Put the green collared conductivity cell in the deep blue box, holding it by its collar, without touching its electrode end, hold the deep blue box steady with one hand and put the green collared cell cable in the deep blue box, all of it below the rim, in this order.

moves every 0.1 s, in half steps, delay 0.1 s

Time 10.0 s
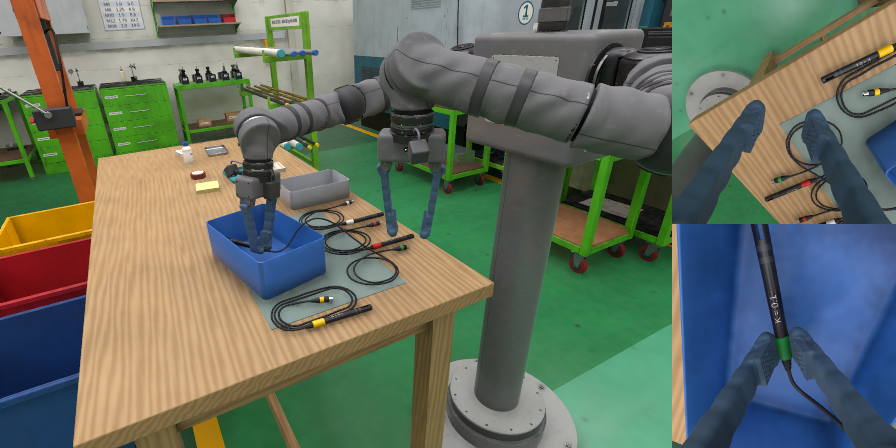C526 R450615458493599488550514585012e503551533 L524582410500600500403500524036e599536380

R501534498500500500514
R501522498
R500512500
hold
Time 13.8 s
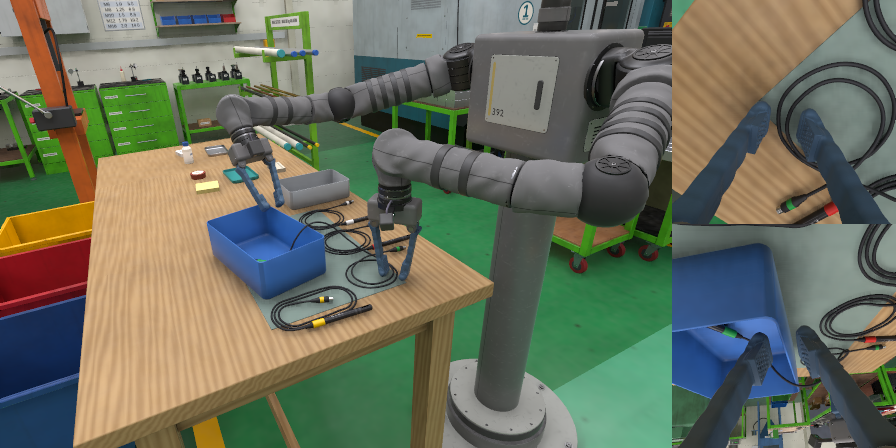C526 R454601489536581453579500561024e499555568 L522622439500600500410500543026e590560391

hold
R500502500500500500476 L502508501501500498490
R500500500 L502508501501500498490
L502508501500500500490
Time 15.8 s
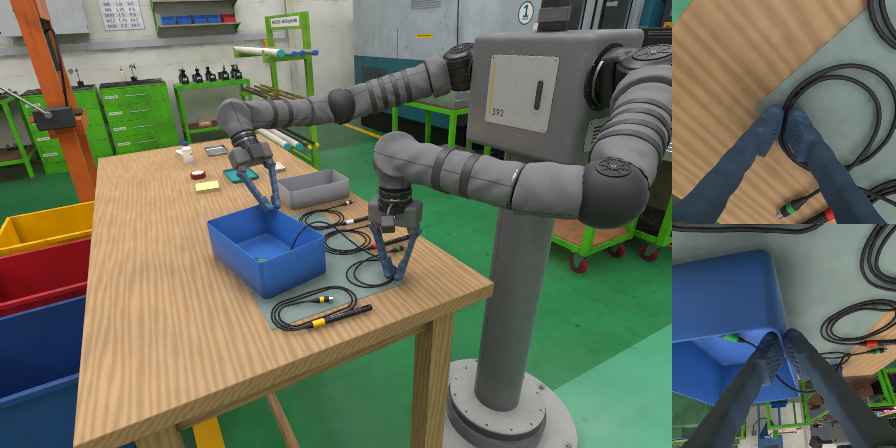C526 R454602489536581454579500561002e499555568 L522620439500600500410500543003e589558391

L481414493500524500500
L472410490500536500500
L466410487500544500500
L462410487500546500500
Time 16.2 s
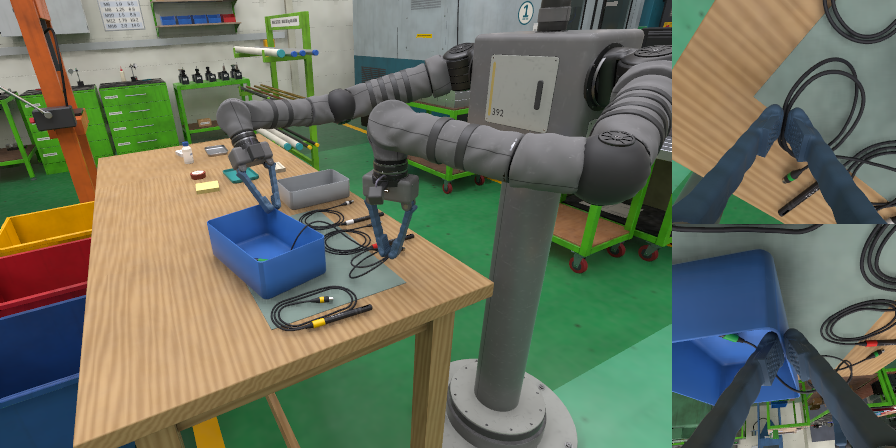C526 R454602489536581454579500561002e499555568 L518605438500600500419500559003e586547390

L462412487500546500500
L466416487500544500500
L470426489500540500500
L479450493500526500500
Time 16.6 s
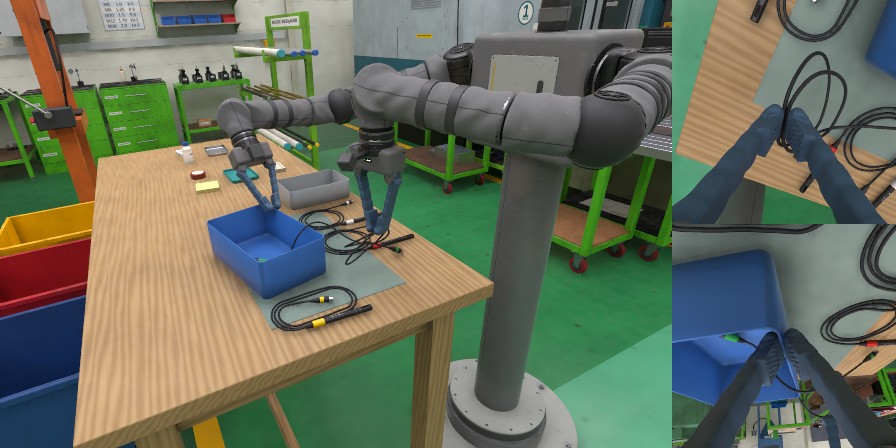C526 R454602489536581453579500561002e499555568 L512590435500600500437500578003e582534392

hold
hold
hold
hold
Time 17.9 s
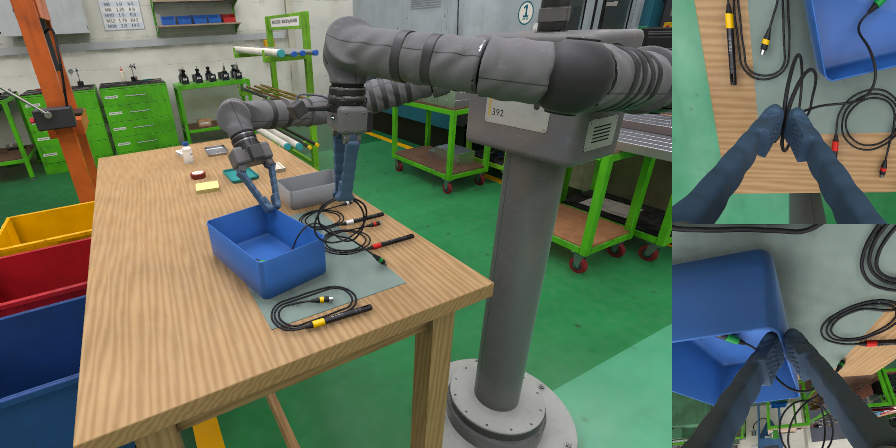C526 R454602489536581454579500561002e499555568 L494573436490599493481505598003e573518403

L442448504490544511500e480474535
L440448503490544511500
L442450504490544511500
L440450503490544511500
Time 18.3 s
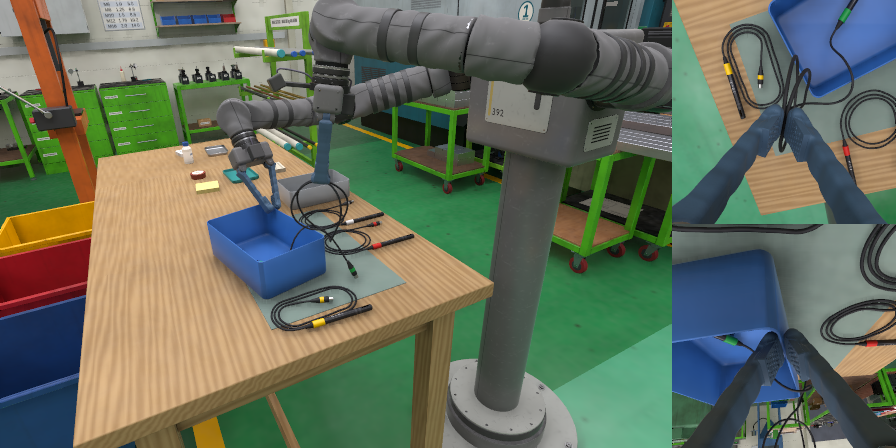C526 R454602489536581454579500561002e499555568 L485565436483598491504510599003e571514408

L440450503490544511500
L440448503490544511500
L442448504490544511500
L442450504490544511500
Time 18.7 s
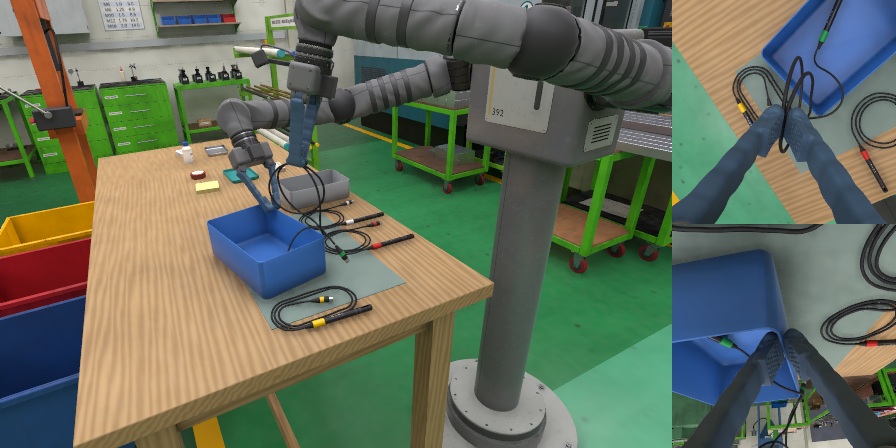C526 R454602489536581453579500561002e499555568 L473555437475596491532517593002e567509417

L443452506489544512500
L444458509489544512500
L448464514489544512500
L452474518489542512500
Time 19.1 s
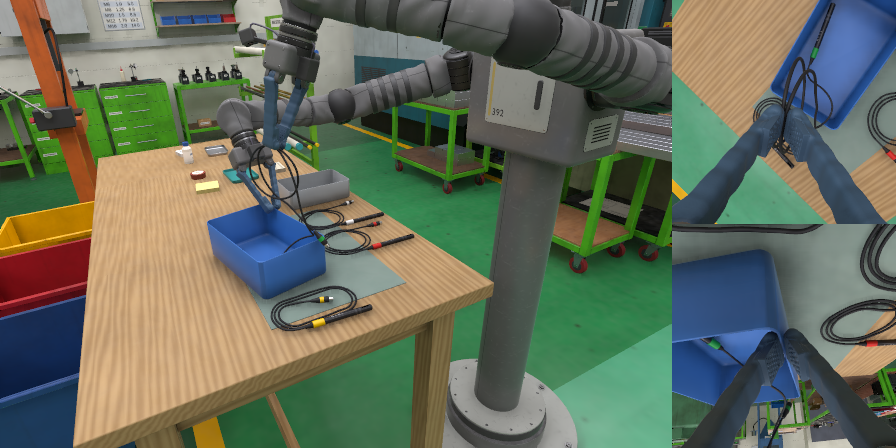C526 R454602489536581454579500561002e499555568 L464547438467594493554525581002e564506424

L456484524487542511500
L461494527485542512500
L466502530483542511500
L472508533482540509500
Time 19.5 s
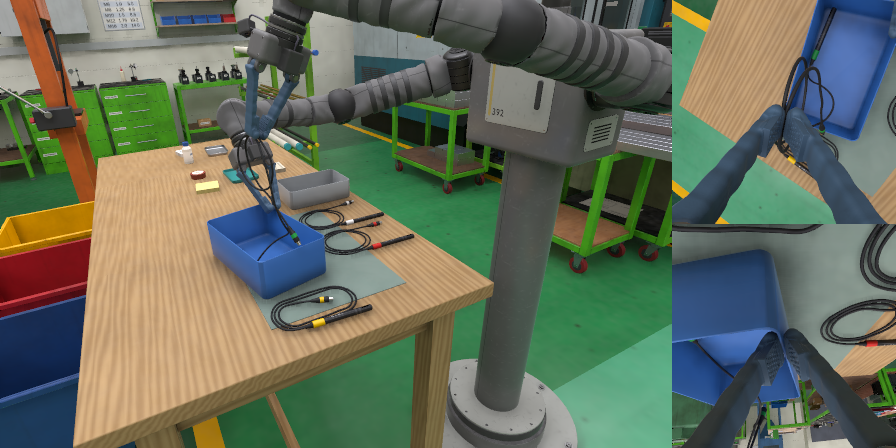C526 R454602489536581454579500561002e499555568 L456545442459591495570535562001e562507429

L474512536483540507500
L476518542482542504500
L479524541482542504500
L481528546480542503500
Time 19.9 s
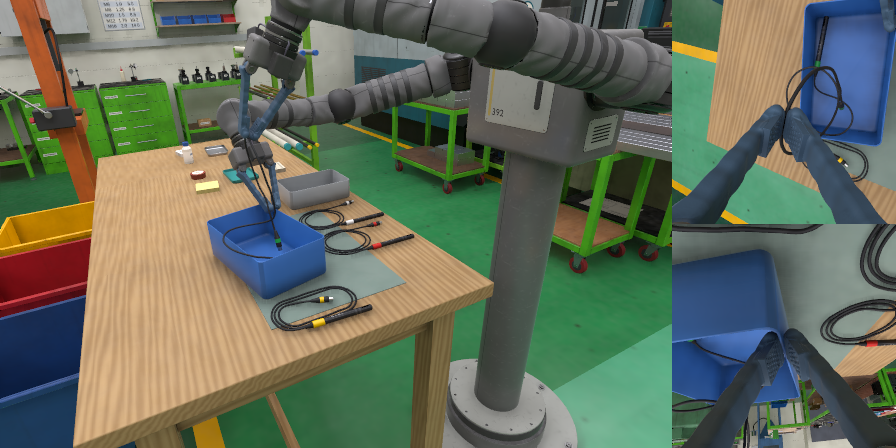C526 R454602489536581453579500561002e499555568 L452547448455589496581543539001e560508432

L481530546480542503500
L481530546482542504500
L481530546482542504500
L480530548483542507500
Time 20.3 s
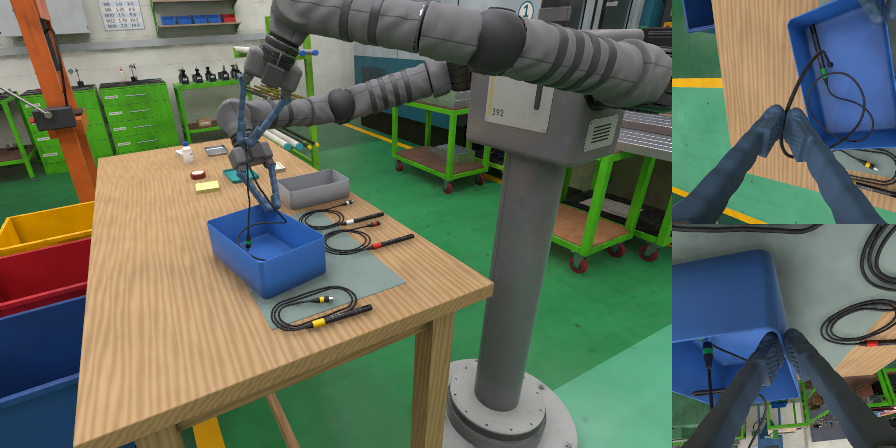C526 R454602489536581454579500561002e499555568 L449552456452588498587548512001e558511436

L481530549483542507500
L481530549483542507500
L483526545483538507500
L488520532488526505500
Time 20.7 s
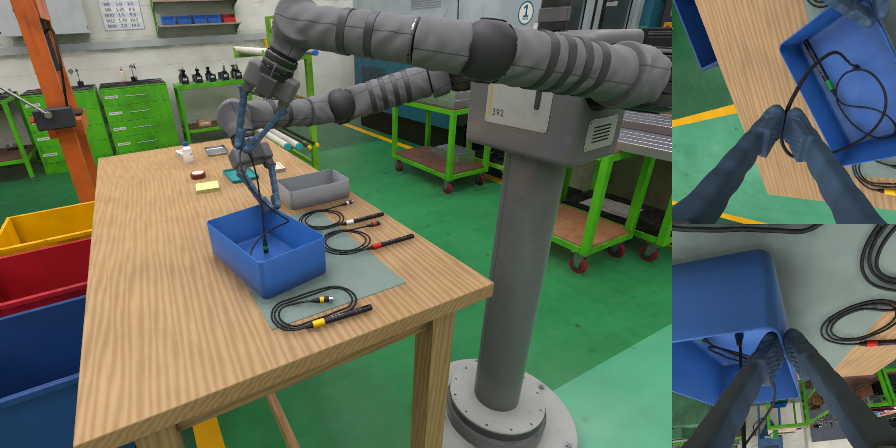C526 R454602489536581453579500561002e499555568 L445557465449586501585551485001e557515439

hold
hold
hold
hold
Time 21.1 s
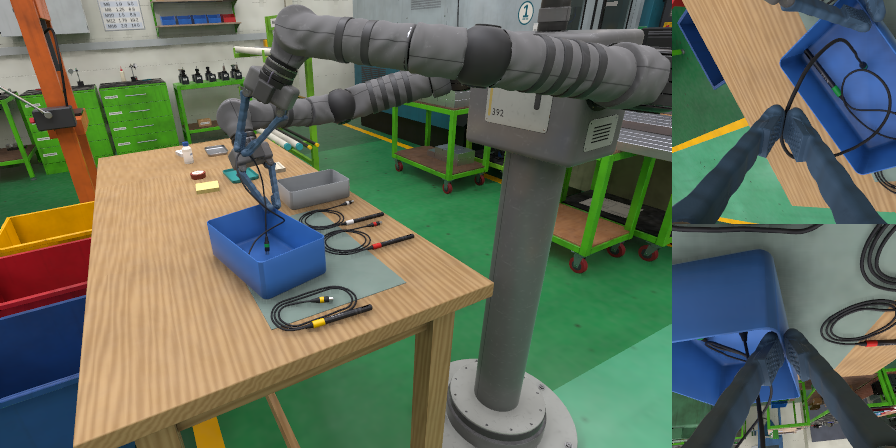C526 R454602489536581454579500561002e499555568 L444559468447585502582552476001e557516439

hold
L500508500507488499500
L500518500515474497500
L500526500520464497500
L502528501522460496500
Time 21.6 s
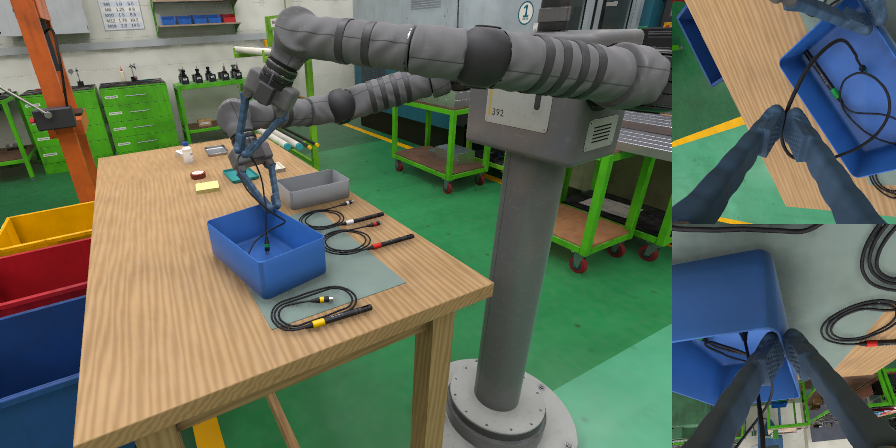C526 R454602489536581453579500561002e499555568 L444561468448585502584552483001e557516440

L502528501522460498500
L502526501522460498500
L502526501522460498500e495522504
L502526501522460496500
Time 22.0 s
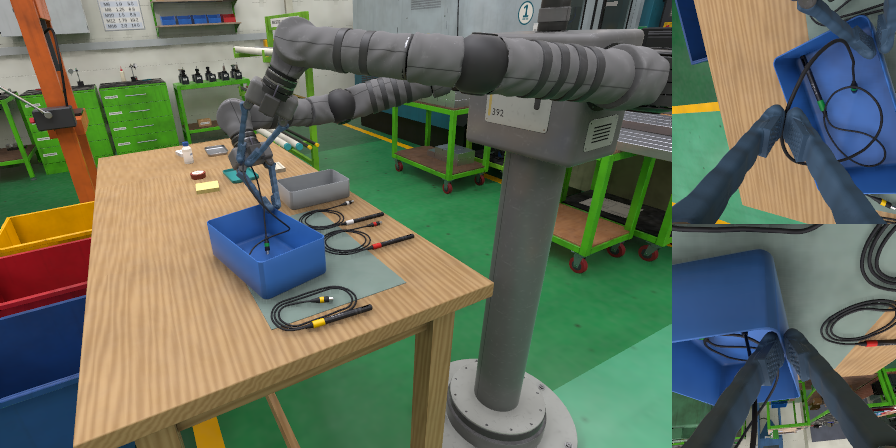C526 R454602489536581454579500561002e499555568 L445566468449586501585550513001e556520440

L502528501522460496500
L500526500522460498500
L502526501522460498500
L502528501522460498500
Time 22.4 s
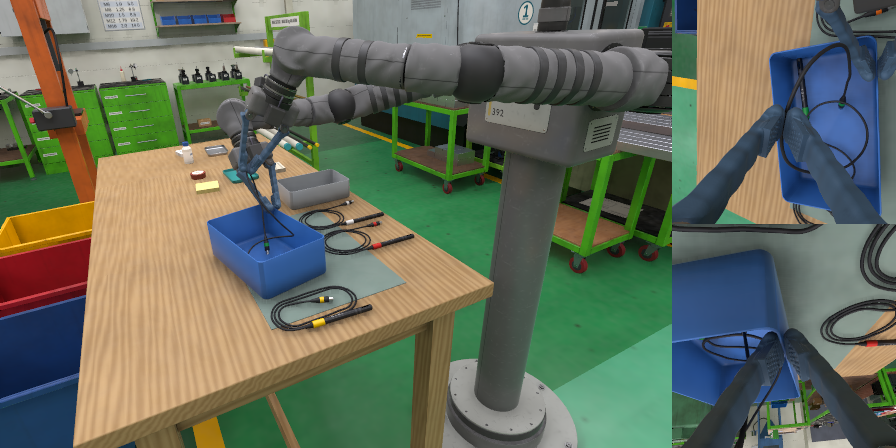C526 R454602489536581453579500561002e499555568 L445570468451587501580545540001e555523441

L501528503522460496500
L501528503522460496500
L501526503522460498500
L503528499522460498500
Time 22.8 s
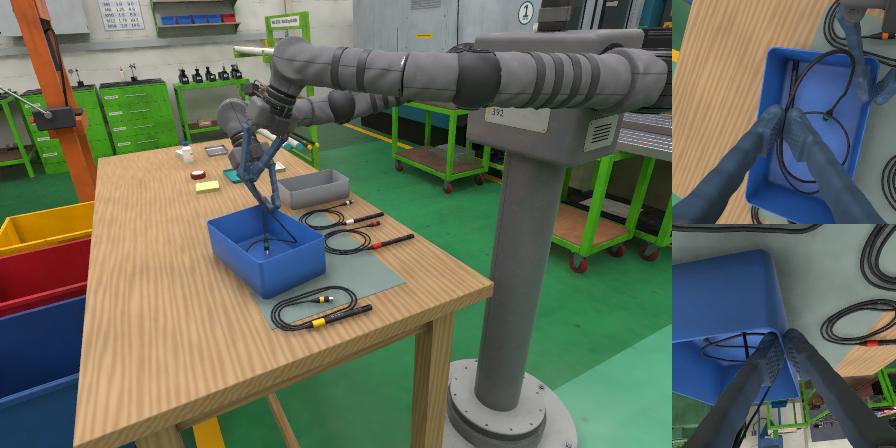C526 R454602489536581453579500561002e499555568 L445575468453588501568536564001e555526442

L503526499522460498500
L501526498522460498500
L501526498522460496500
L502528496522460496500
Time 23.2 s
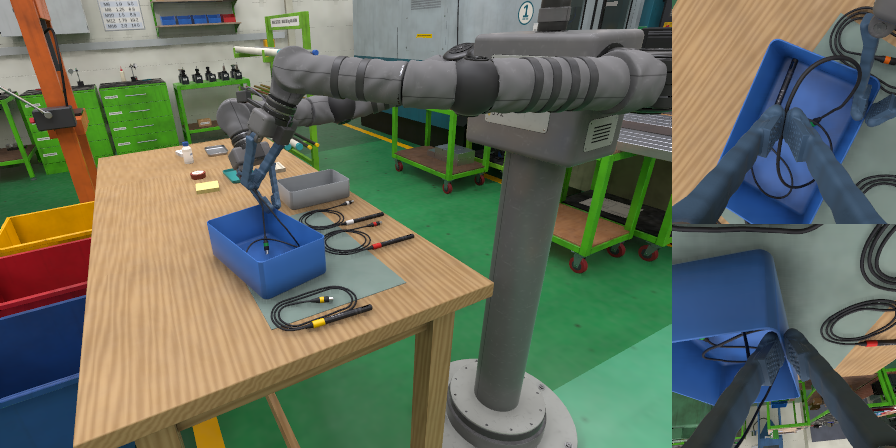C526 R454602489536581454579500561002e499555568 L445580468454589501551526582001e555529443

L504536493522460498500
L506550488519462498500
L509566478517462498500
L511576470515464497500
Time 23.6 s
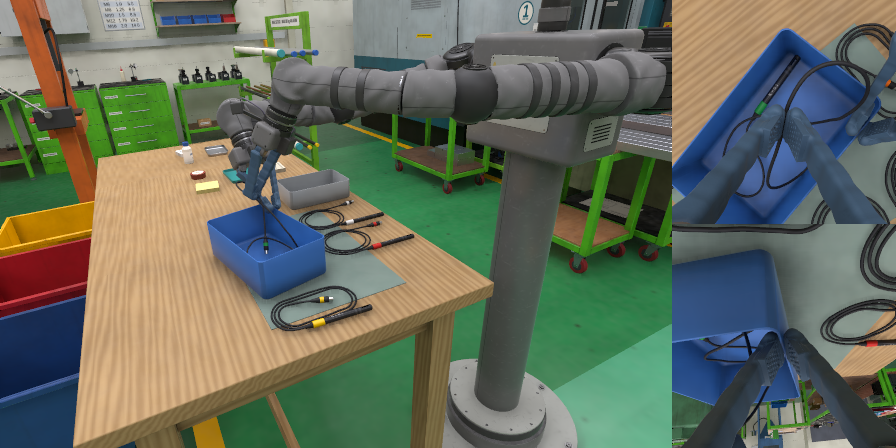C526 R454602489536581453579500561002e499555568 L446587467455589501530514594001e555534441

L511582465515464497500
L513584462515466497500
L513584462514466498500
L513584462513466496500e511556483
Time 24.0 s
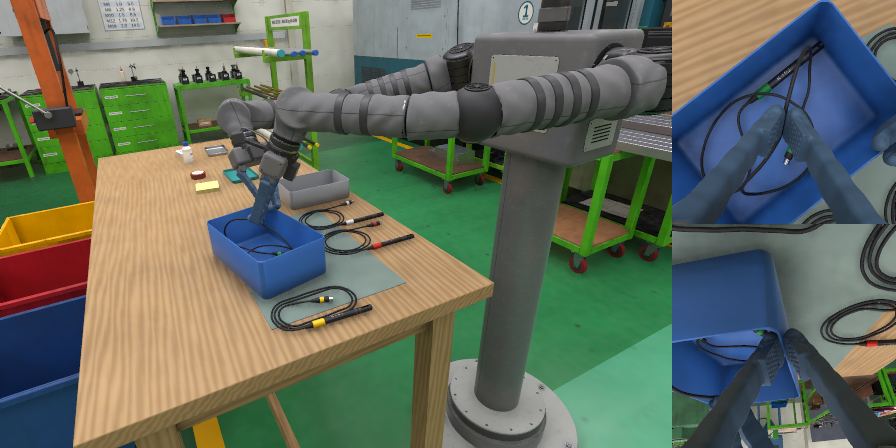C526 R454602489536581453579500561002e499555568 L448601461457590500510504599001e556542437

L513580462513466497500
L512570468513470497500
L507546477507480499500
L504522488
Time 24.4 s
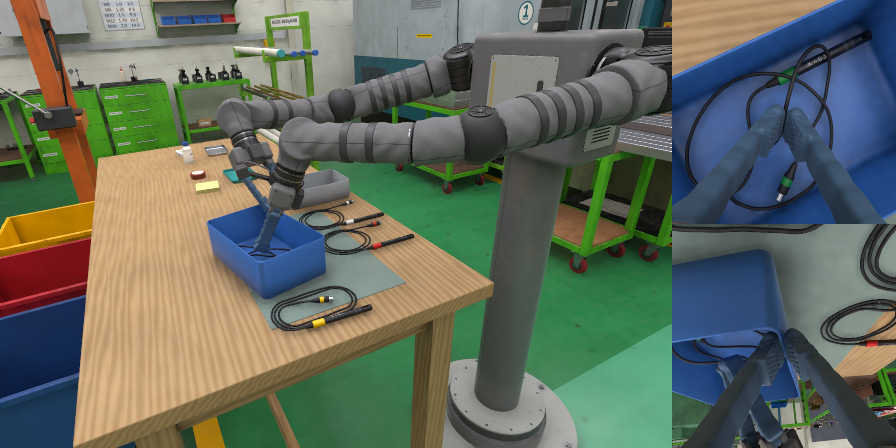C526 R454602489536581454579500561002e499555568 L450614455458591499490496599001e558550435

hold
hold
hold
hold
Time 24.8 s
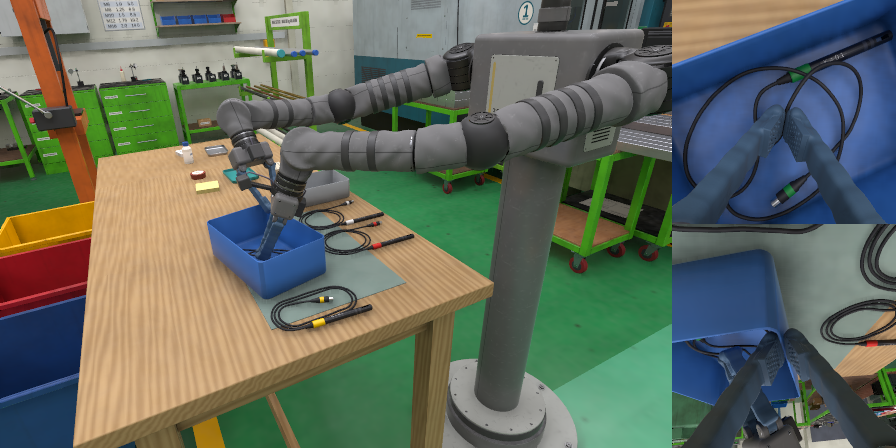C526 R454602489536581454579500561002e499555568 L450616454458591499488496599001e558550435

L500500500500500500525
hold
hold
hold
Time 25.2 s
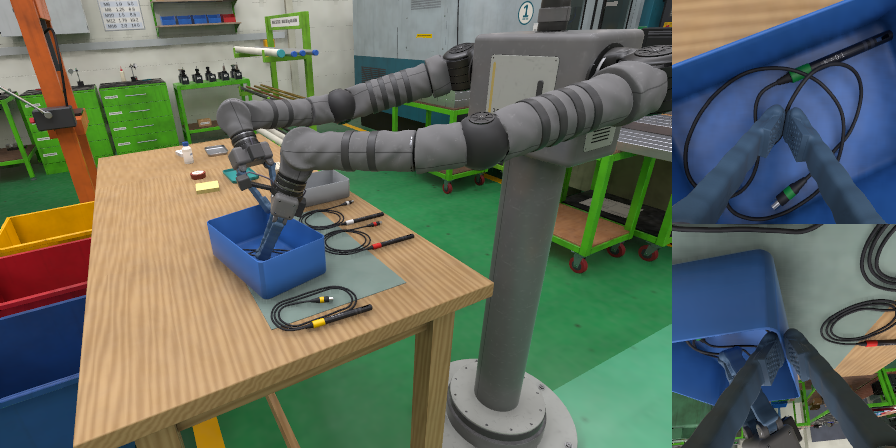C526 R454602489536581454579500561002e499555568 L450616454458591499488496599006e558550435

hold
hold
L500500500500500500505
L506484501
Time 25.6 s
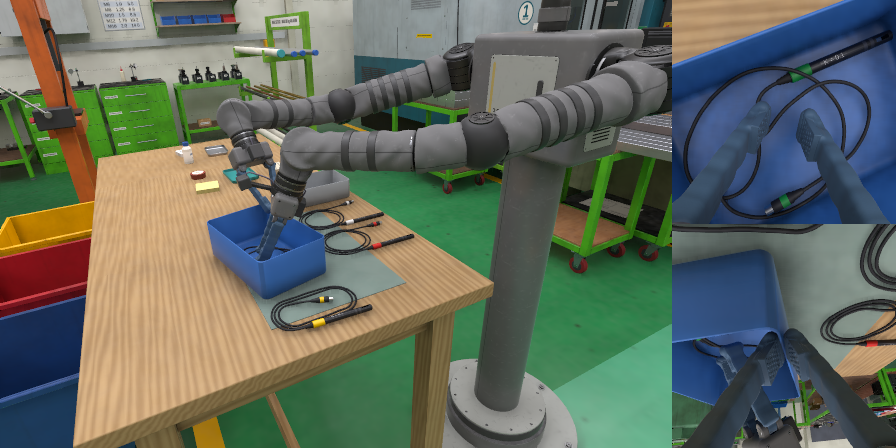C526 R454602489536581454579500561002e499555568 L450616454458591499488496599030e558550435

L520460501500500500506
L531432500
L540418501501500498507
L542408501
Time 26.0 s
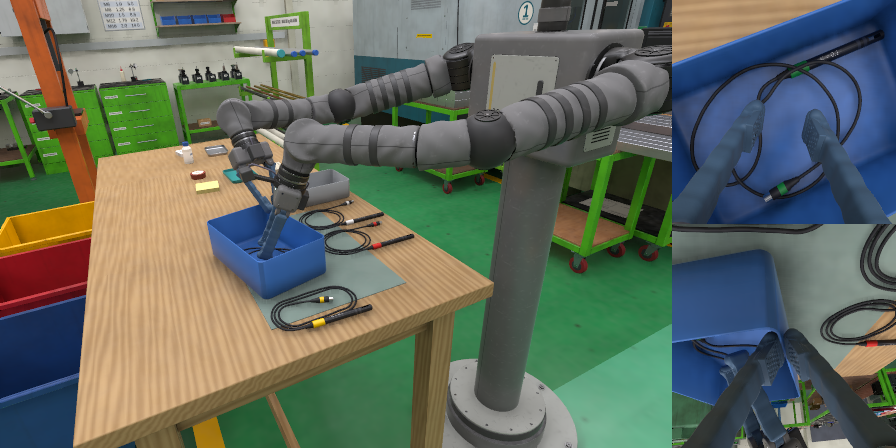C526 R454602489536581454579500561002e499555568 L454608454458591499488496599041e560546426

L546406502501500498511
L554402501
L559400499501500498510
L564398499
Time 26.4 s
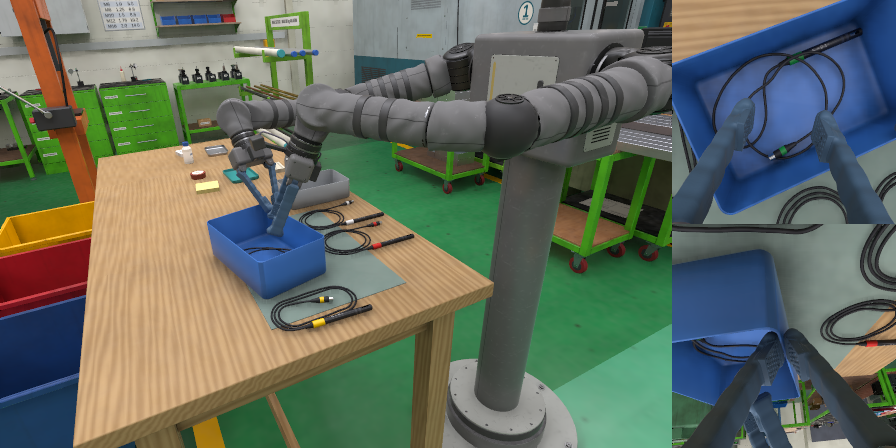C526 R454602489536581453579500561002e499555568 L462592454458591499488496599060e564537416

L564398499501500498506
L559408499
L550422499
L535446498
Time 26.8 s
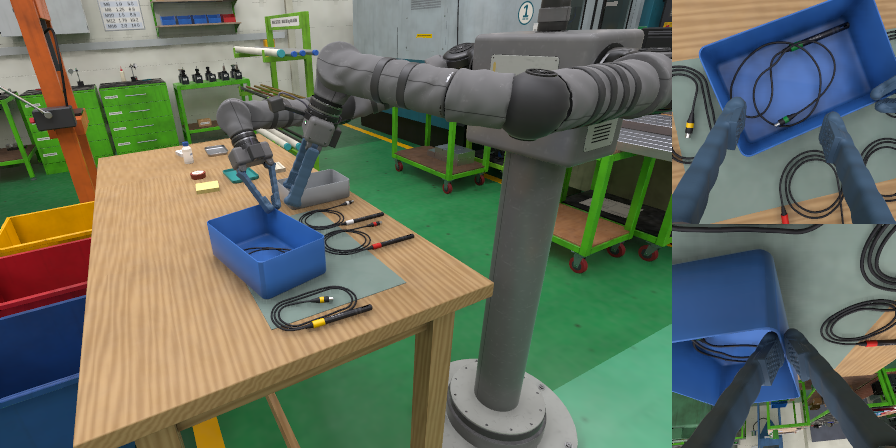C526 R454602489536581453579500561002e499555568 L472575454458591499488496599070e569528408

L519470498
Le500498500
hold
hold
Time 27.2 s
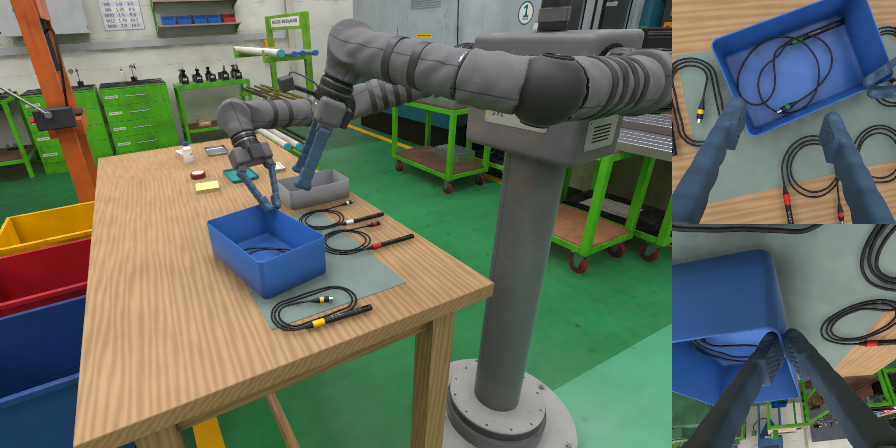C526 R454602489536581453579500561002e499555568 L476570453458591499488495599070e570526407

R500500500500500500520
hold
hold
hold
hold
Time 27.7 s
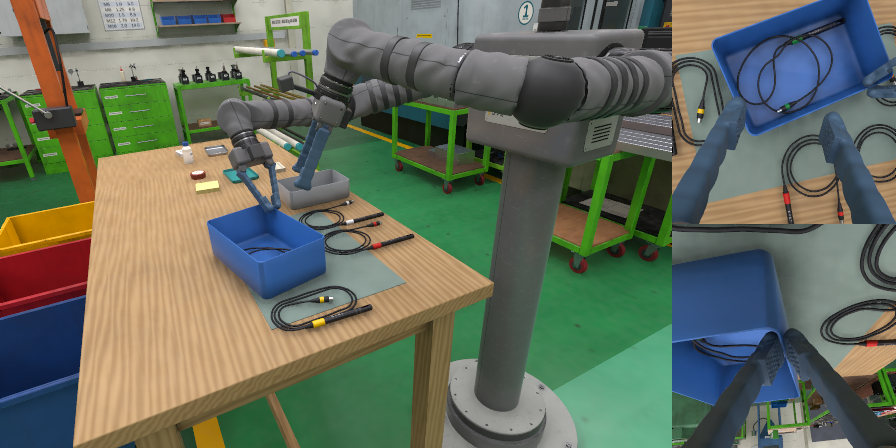C526 R454602489536581453579500561016e499555568 L476570453458591499488495599070e570526407

hold
hold
R500482500
R500452500500500500505
R513424509
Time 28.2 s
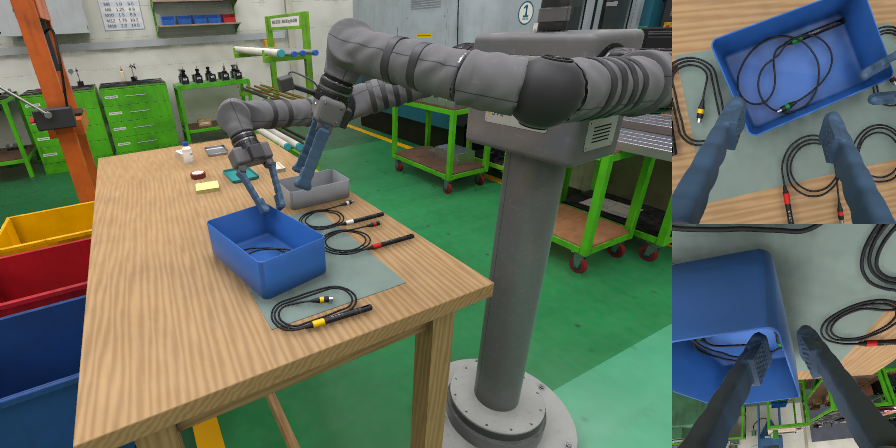C526 R454601489536581453579500561026e498554568 L476570453458591499488495599070e570526407

R536410521500500500510
R559412533
R577420542500500500514e510502584
R577432542e514506577
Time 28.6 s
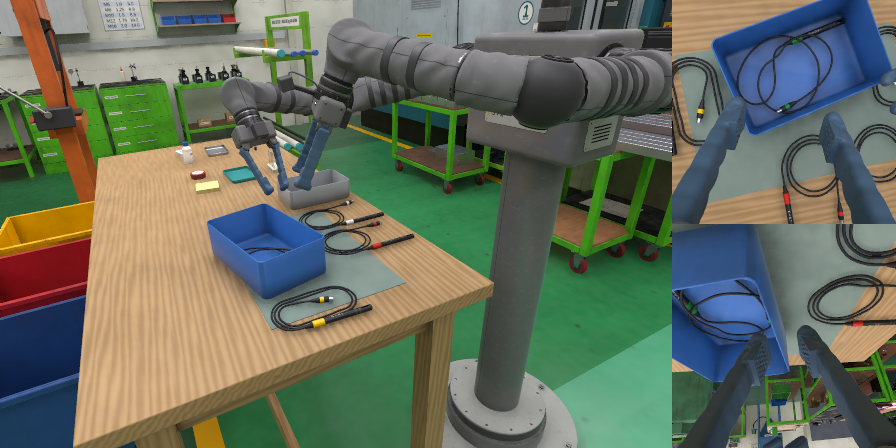C526 R461586492535581453579501561026e499551579 L476570453458591499488495599070e570526407

R569444540
R549462528
R528480516
R511494506
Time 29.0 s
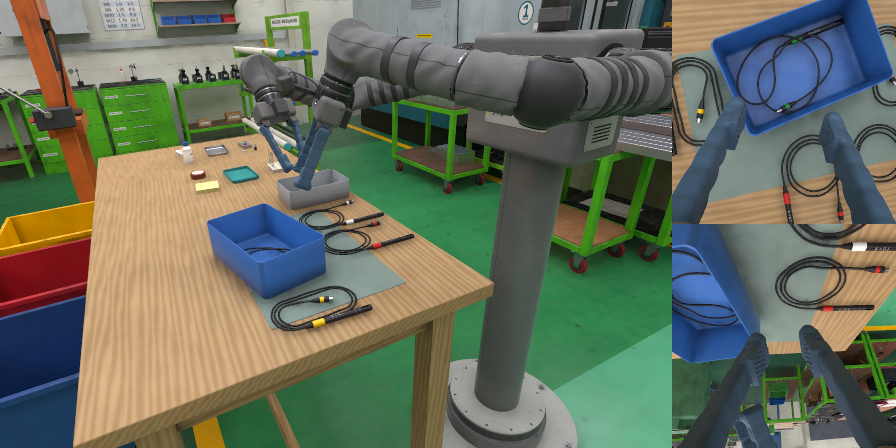C526 R472577498534582453579501561040e501552588 L476570453458591499488495599070e570526407

hold
hold
hold
hold
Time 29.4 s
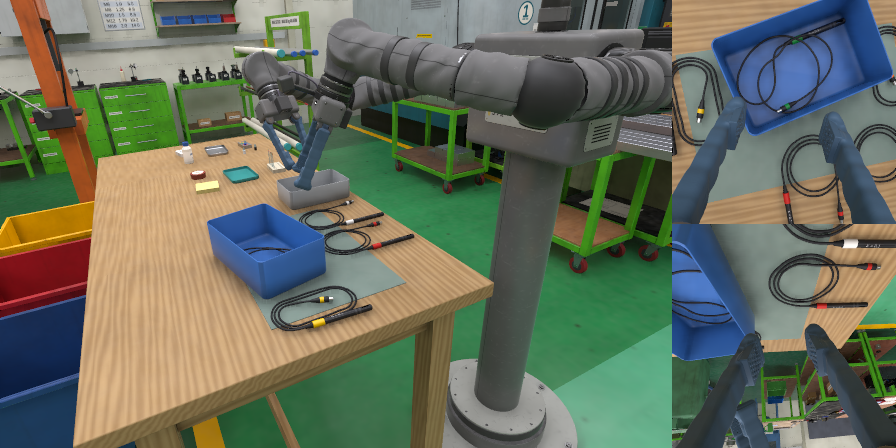C526 R472577499535581454579501561040e501552588 L476570453458591499488495599070e570526407

hold
hold
hold
hold
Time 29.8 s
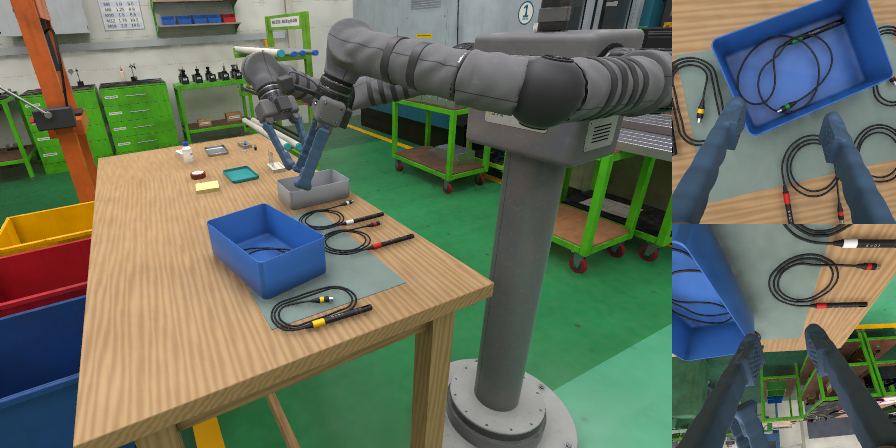C526 R472577499535581454579500561040e501552588 L476570453458591499488495599070e570526407

hold
hold
hold
hold
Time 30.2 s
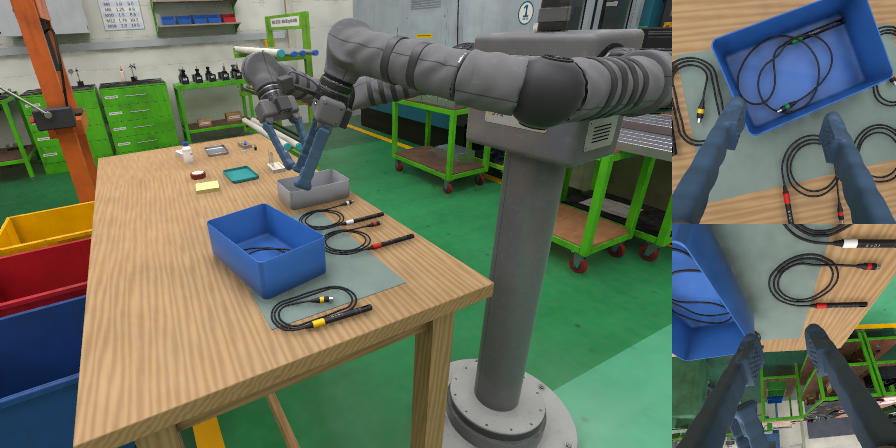C526 R472577499535581454579500561040e501552588 L476570453458591499488495599070e570526407

done
